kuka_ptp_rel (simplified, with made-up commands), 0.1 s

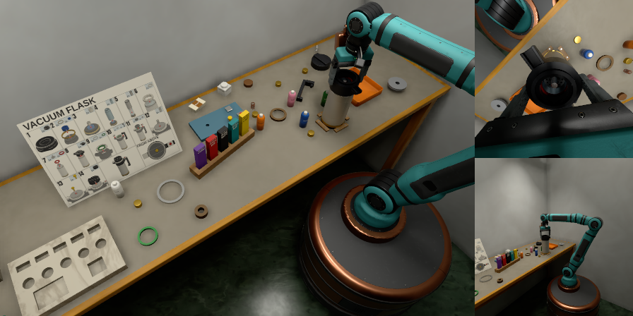R joints -13 -28 120 0 88 33, 364 74 210, 0 1 -100, 34 94 0, 95. Camera -294 839 1017, 53 -28 -80, -46 -89 1

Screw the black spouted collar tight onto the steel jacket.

PTP_REL {A1 0.03, A2 0.00, A3 0.01, A4 -0.01, A5 -0.10, A6 11.58}
GRIP(85.3)
